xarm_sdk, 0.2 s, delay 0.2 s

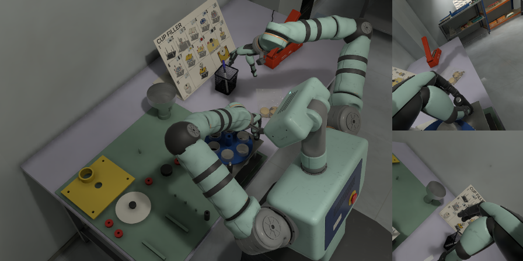R 475 -240 1096, 0 0 -100, 100 0 0, 81, tips 13 -10 103, 18 89 104, 3 90 105. L 338 -155 923, -24 -6 -97, -26 97 0, 6, tips 14 -27 104, 14 -53 105, 6 -38 52. Base. Camera -29 643 1993, 40 -49 -78, -78 -62 -1
right.set_servo_cartesian([474.8, -239.7, 1095.8, -179.9, -0.1, 90.0])
right.set_gripper_position(850)
right.move_thumb(12.6, -10.3, 103.3)
right.move_index(17.8, 89.0, 104.3)
right.move_middle(3.4, 89.6, 105.3)
left.set_servo_cartesian([338.4, -154.6, 923.0, 179.9, -14.5, -165.0])
left.set_gripper_position(65)
left.move_thumb(13.5, -27.1, 104.3)
left.move_index(13.6, -53.3, 104.9)
left.move_middle(5.8, -38.3, 52.5)
base.move(0.0, 0.0, 0.0)

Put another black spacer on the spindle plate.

right.set_servo_cartesian([474.8, -239.8, 1095.7, -179.8, -0.1, 90.0])
left.set_servo_cartesian([338.2, -154.8, 912.5, 179.9, -14.4, -165.0])
left.set_gripper_position(0)
left.move_thumb(13.7, -37.6, 100.8)
left.move_index(14.7, -44.0, 102.2)
left.move_middle(5.8, -38.4, 52.4)
base.move(0.1, 0.0, 0.0)
